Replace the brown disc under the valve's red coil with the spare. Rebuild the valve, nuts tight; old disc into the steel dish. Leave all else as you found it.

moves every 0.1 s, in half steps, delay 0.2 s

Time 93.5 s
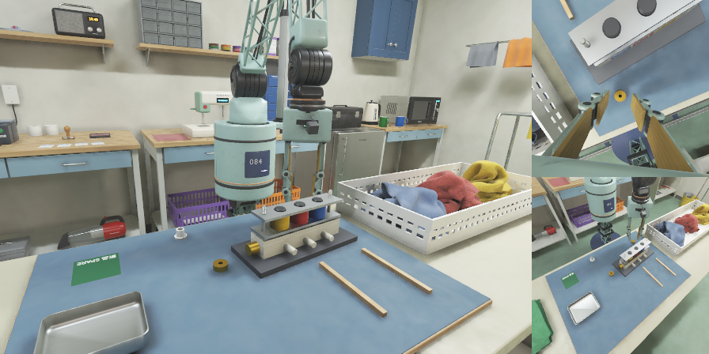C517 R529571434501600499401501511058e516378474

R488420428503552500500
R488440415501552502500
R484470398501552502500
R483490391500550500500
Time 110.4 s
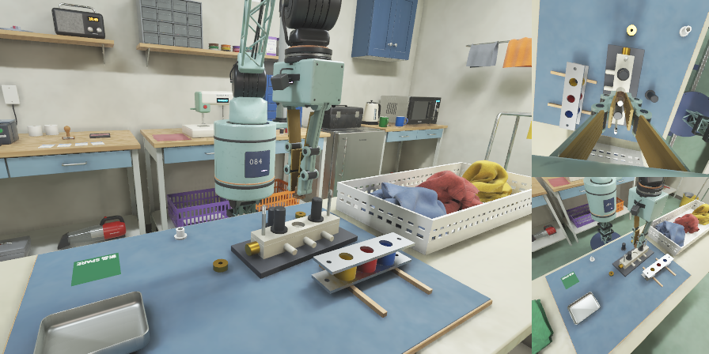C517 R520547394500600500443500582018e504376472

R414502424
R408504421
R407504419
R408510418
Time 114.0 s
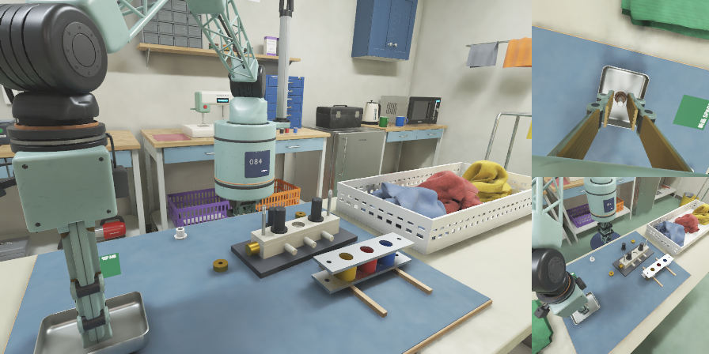C517 R446579329500600501443500582030e460438431

R500486500
R500494500500500500500
hold
R500500500
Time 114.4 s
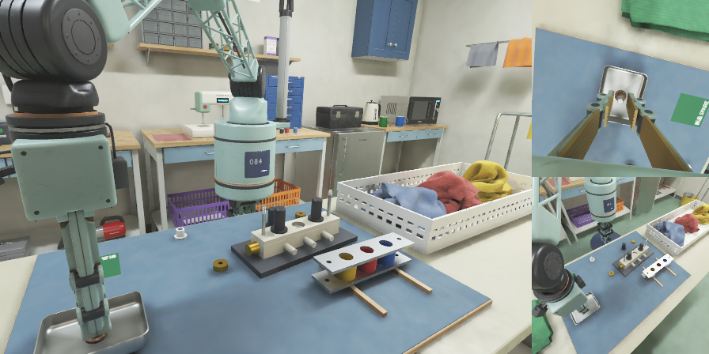C517 R446576329500600500443500582030e461436432

R500500500500500500478
hold
hold
hold
hold
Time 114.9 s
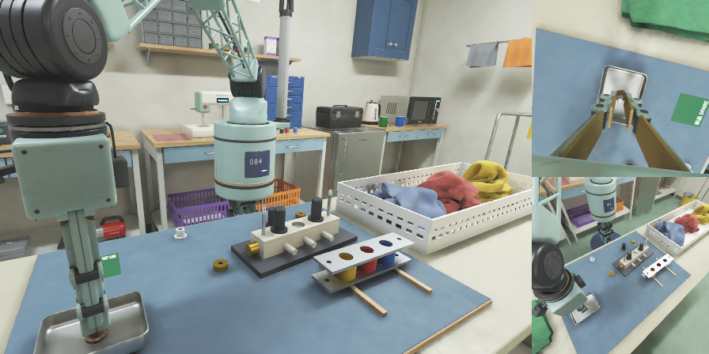C517 R446576329500600500443500582012e461436432

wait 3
R500484500
R500468500
R500456503
R501458507
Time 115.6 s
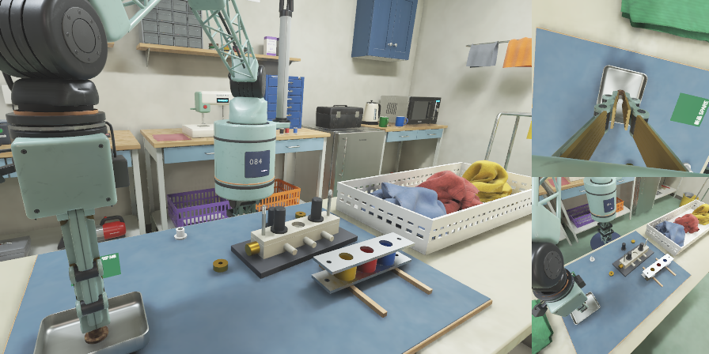C517 R446574329500600500443500582011e461434433

R504468523
R505478540
R509488569
R510494592
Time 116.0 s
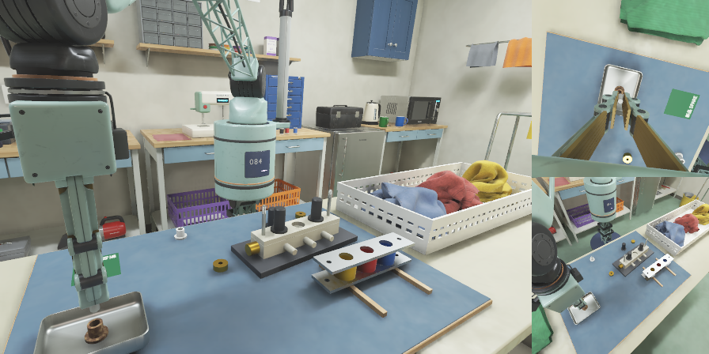C517 R446566331500600500443500582011e461428435

R513494607
R514496612
R516496613
R516496613
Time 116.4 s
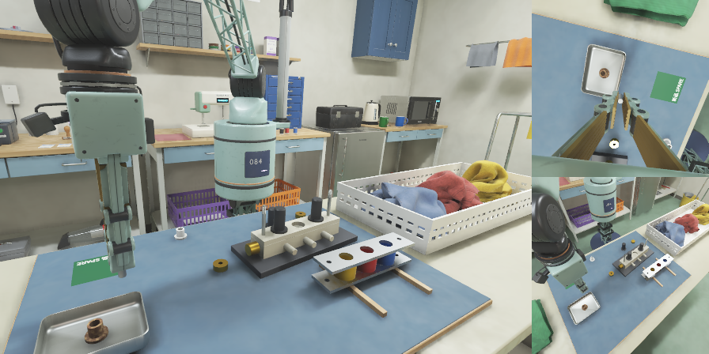C517 R448565349500600498443501582011e462410445

R516496613
R514496615
R514498612
R515498606
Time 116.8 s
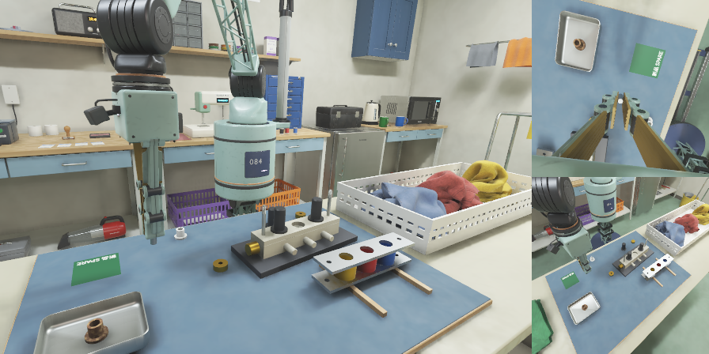C517 R451564374500600497443502582011e464393456

R512500590
R509502569
R505512540
R503520519
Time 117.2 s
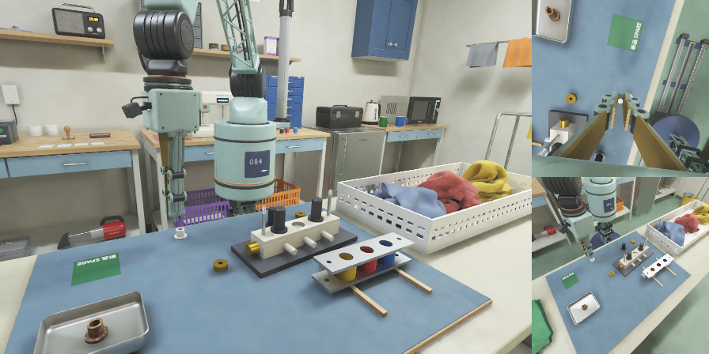C517 R454564399500600497443502582011e465381467

R500516506
hold
hold
hold
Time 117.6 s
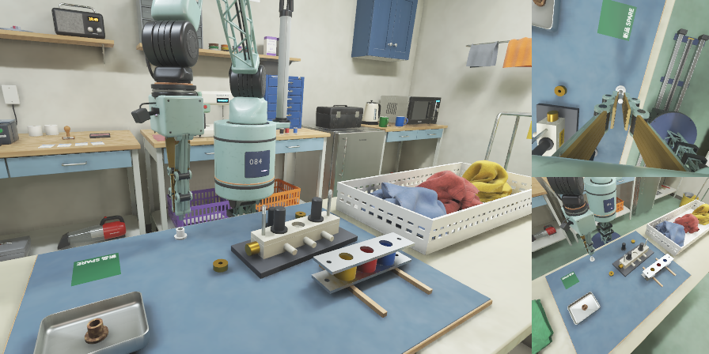C517 R455567403500600500443501582011e464382466

hold
R497504497
R495508497
R496510498
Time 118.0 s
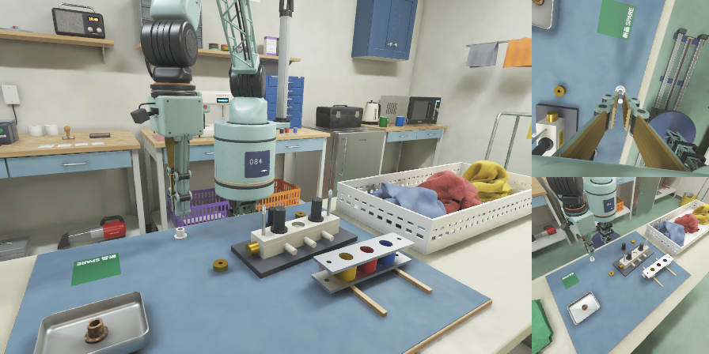C517 R455567403500600500443500582011e464382465

R499510498
R500510500
R500510500
R500510500
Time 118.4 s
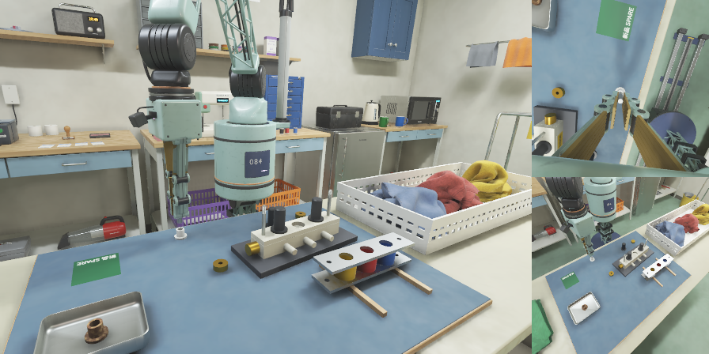C517 R454569403500600500443500582011e464384464

R500512500
R500512500
R500512500
R500512500
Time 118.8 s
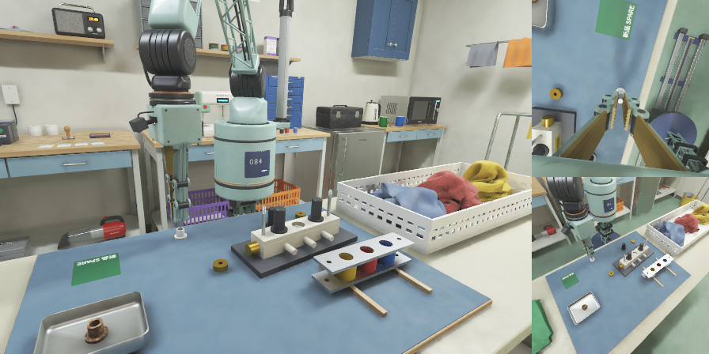C517 R454571403500600500443500582011e464386463

R500510500
R500510500
R500510500
R500510500
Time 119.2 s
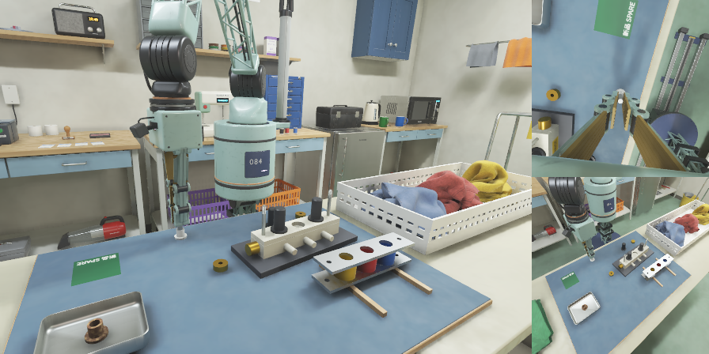C517 R454574403500600500443500582011e463388461

R500510500
R500508500
hold
hold
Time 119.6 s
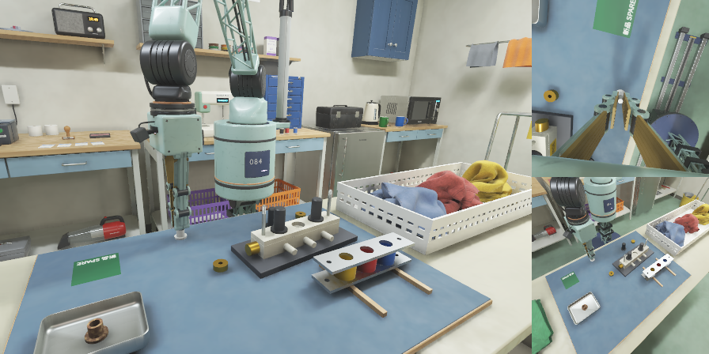C517 R454576403500600500443500582011e463389460

R500500500500500500520
hold
hold
hold
hold
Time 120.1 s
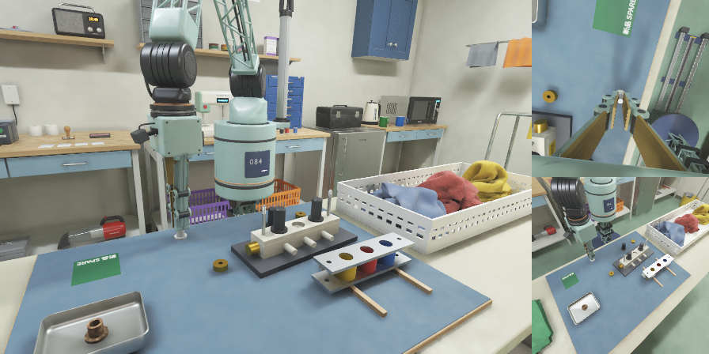C517 R454577403500600500443500582011e463389460

hold
hold
R500506500
R500510500
R500514500
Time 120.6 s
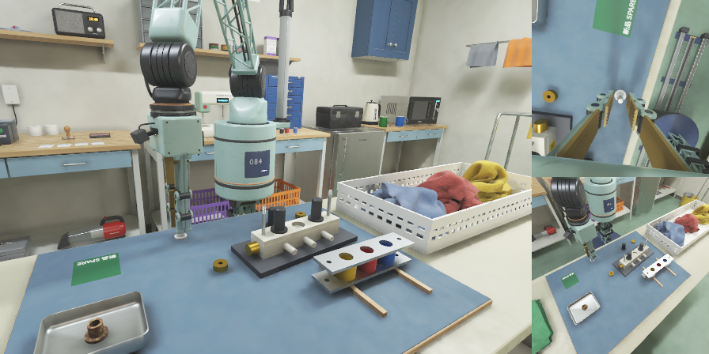C517 R454576403500600500443500582031e463389460

R500514500
R500510500
hold
R500498500500500500483
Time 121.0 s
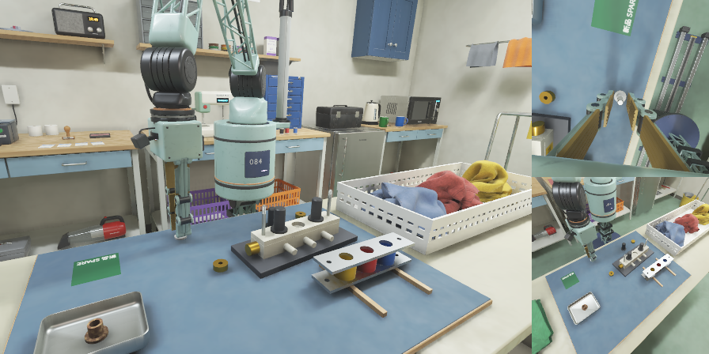C517 R454579403500600500443500582031e463391458

R500500500
hold
hold
hold
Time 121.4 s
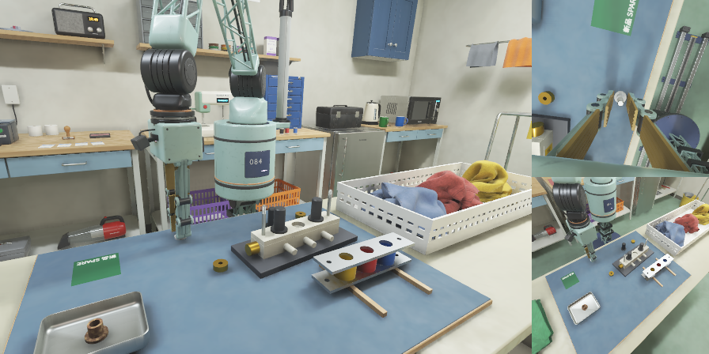C517 R454580403500600500443500582027e463391458

hold
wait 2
R502484499
R507468499
R526450499
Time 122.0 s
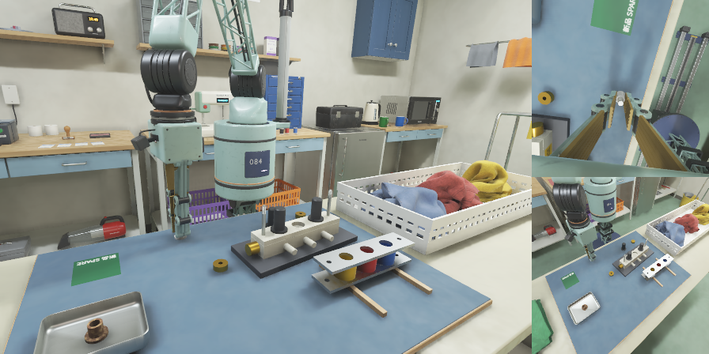C517 R454580403500600500443500582018e463391458

R546442495
R569434494
R583430492
R592430490
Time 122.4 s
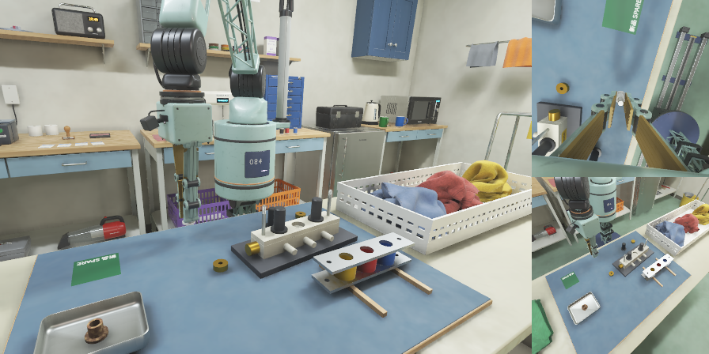C517 R461568402500600500443500582018e467384463

R592432490
R593438491
R597446490
R604466489
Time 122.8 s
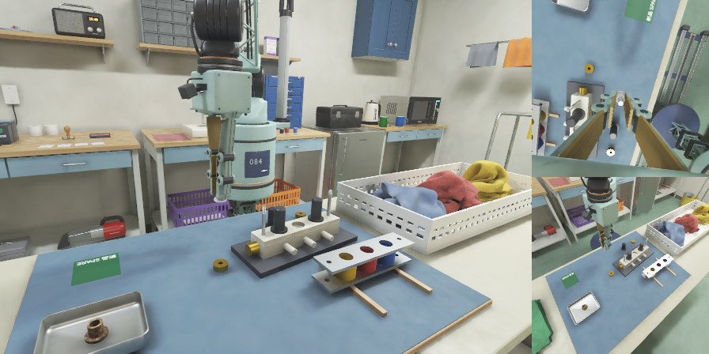C517 R481553400499600500443500582018e481375471

R610482490
R611494489
R607500490
R587512491
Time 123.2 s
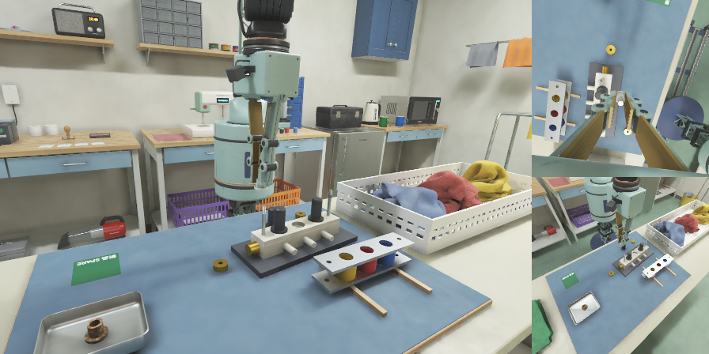C517 R504546398499600500443499582018e494372475

R566524494
R537546497
R516562497
R503560497
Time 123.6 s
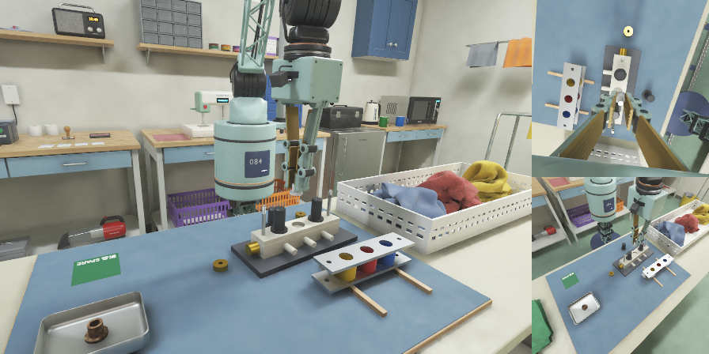C517 R522551397499600501443499582018e507377472

R498544501
R497520503
hold
hold
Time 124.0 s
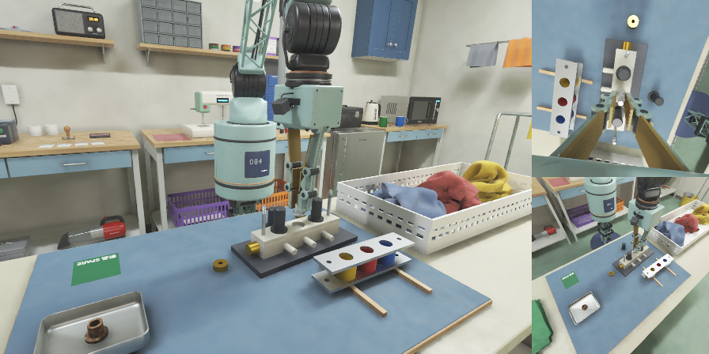C517 R523561397500600501443500582018e507382467

R500500500
R500506500
R500508500
R500510500
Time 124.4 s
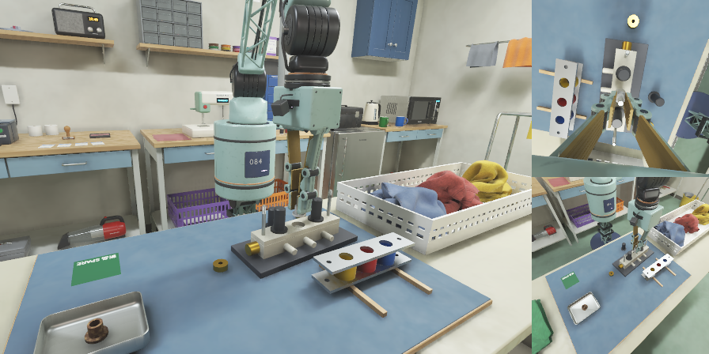C517 R523561397500600500443500582018e507382467

R500510500
R500510500
R500510500
R500510500
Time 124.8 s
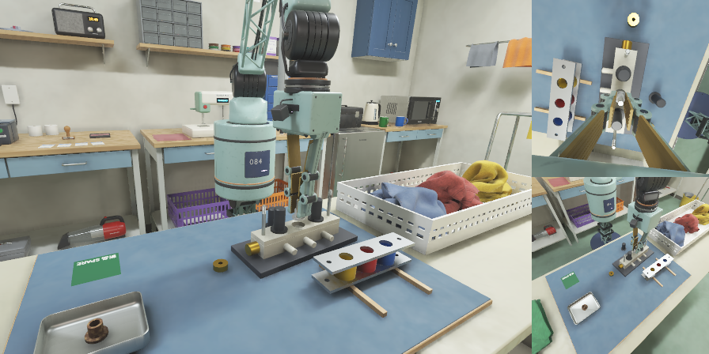C517 R523563397500600501443500582018e508384465

R500512500
R500512500
R500512500
R500512500
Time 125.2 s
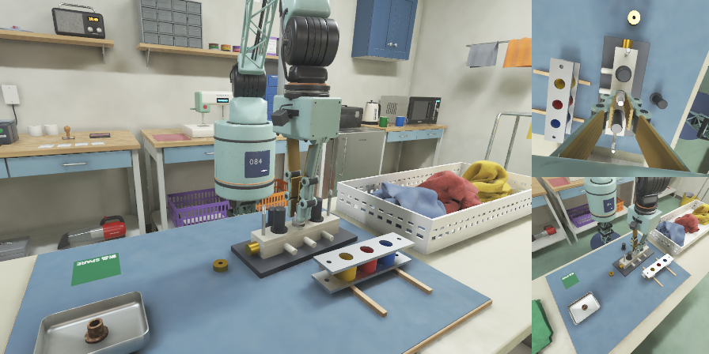C517 R523565397500600501443500582018e508385464

R500510500
R500510500
R500508500
hold
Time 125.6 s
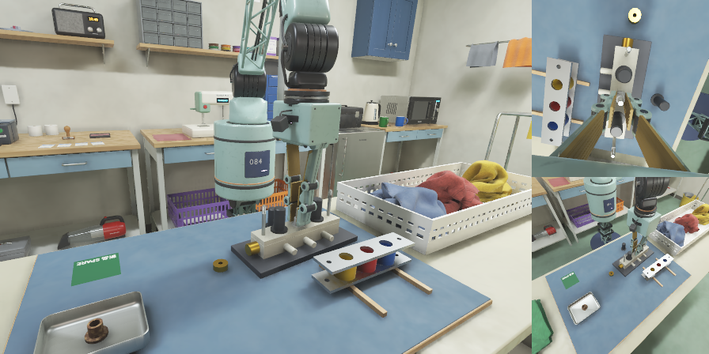C517 R523568397500600501443500582018e508387463

hold
R500500500500500500516
hold
hold
hold
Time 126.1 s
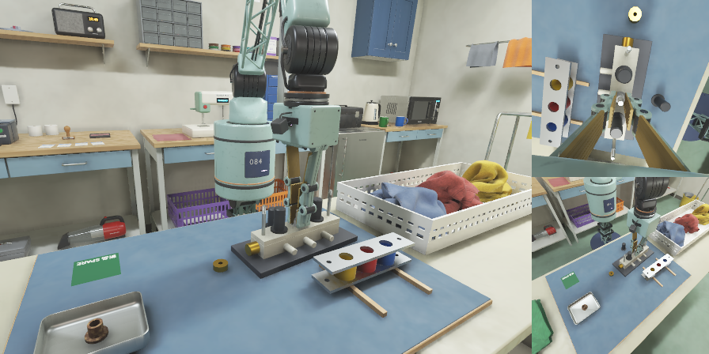C517 R523569397500600501443500582018e508387462

hold
hold
R500496500
R500482500
